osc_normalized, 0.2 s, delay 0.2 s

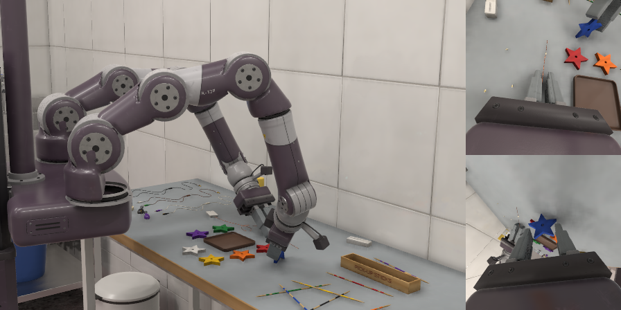R 484 -148 45, 19 69 -70, -69 -42 -59, 46. L 553 25 18, 15 -73 -67, -98 -20 0, 13. Base. Camera -220 -1451 569, 40 89 -21, 91 -41 0

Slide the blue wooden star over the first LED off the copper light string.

[0.002, 0.001, 0.000, 0.000, 0.000, 0.000, 0.14, -0.001, 0.003, -0.002, 0.000, -0.005, 0.002, 0.81, 0.000, 0.000, 0.000]
